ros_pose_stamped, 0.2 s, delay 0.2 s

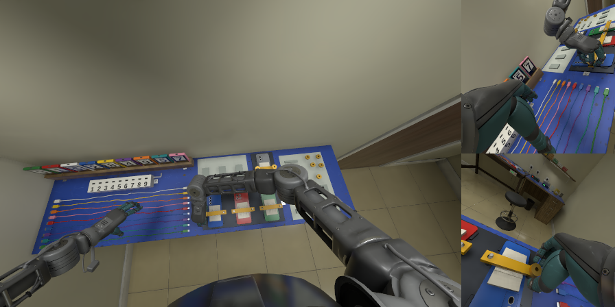R 231 122 43, 0 0 -100, -96 27 0, 33, tips 17 21 125, 24 70 125, 7 69 125, -10 40 66. L 252 415 156, 0 0 -100, -82 57 0, 96, tips 15 12 123, 21 -106 124, 4 -106 125, -13 -107 122. Base. Head -9 69. Camera 215 -8 864, 36 -5 -93, -15 -99 0
right_pose: {position: {x: 0.2313, y: 0.1216, z: 0.0430}, orientation: {x: -0.603, y: 0.798, z: 0.002, w: 0.000}}
right_gripper: {position: 0.0334}
right_thumb: {thumb_x: 0.0167, thumb_y: 0.0210, thumb_z: 0.1250}
right_index: {index_x: 0.0235, index_y: 0.0695, index_z: 0.1253}
right_middle: {middle_x: 0.0067, middle_y: 0.0692, middle_z: 0.1254}
right_ring: {ring_x: -0.0101, ring_y: 0.0401, ring_z: 0.0661}
left_pose: {position: {x: 0.2521, y: 0.4152, z: 0.1558}, orientation: {x: 0.465, y: -0.885, z: 0.000, w: 0.002}}
left_gripper: {position: 0.0960}
left_thumb: {thumb_x: 0.0150, thumb_y: 0.0120, thumb_z: 0.1231}
left_index: {index_x: 0.0211, index_y: -0.1057, index_z: 0.1242}
left_middle: {middle_x: 0.0040, middle_y: -0.1062, middle_z: 0.1253}
left_ring: {ring_x: -0.0125, ring_y: -0.1069, ring_z: 0.1215}
base: {forward: 0.0000, left: 0.0000, turn_left: 0.000}
head: {pan: -0.151, tilt: 1.199}

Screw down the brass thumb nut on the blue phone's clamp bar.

right_pose: {position: {x: 0.2315, y: 0.1205, z: 0.0429}, orientation: {x: -0.604, y: 0.797, z: 0.003, w: 0.000}}
right_gripper: {position: 0.0293}
right_thumb: {thumb_x: 0.0154, thumb_y: 0.0236, thumb_z: 0.1245}
right_index: {index_x: 0.0235, index_y: 0.0685, index_z: 0.1253}
right_middle: {middle_x: 0.0067, middle_y: 0.0671, middle_z: 0.1254}
right_ring: {ring_x: -0.0101, ring_y: 0.0400, ring_z: 0.0655}
left_pose: {position: {x: 0.2521, y: 0.4142, z: 0.1554}, orientation: {x: 0.465, y: -0.885, z: 0.001, w: 0.003}}
head: {pan: -0.153, tilt: 1.199}
